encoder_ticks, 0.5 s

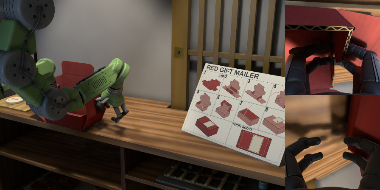R joints 11 -24 52 77 61 -108 -58, 499 -166 62, 32 39 -86, 2 91 42, 42, tips 18 -29 131, 18 29 130, -18 29 130, -18 -29 130. L joints -17 -23 48 75 20 -104 -40, 489 127 19, 31 14 -94, -4 99 13, 0, tips 18 9 129, 18 -6 128, -18 -10 130, -18 5 130. Torso joints 759. Base. Camera -592 -930 572, 83 46 -31, 48 -88 -2
2175,1770,2638,2924,2744,816,1386,42,18,-29,131,18,29,130,-18,29,130,-18,-29,130,1849,1789,2598,2905,2271,867,1598,0,18,9,129,18,-6,128,-18,-10,130,-18,5,130,759,0,0,2048

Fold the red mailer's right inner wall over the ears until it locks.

1974,1756,2682,2959,2542,794,1552,51,18,-32,131,18,33,131,-18,32,130,-18,-32,130,1846,1788,2595,2907,2262,873,1599,0,18,-4,119,18,11,119,-18,9,117,-18,-14,116,758,0,0,2048
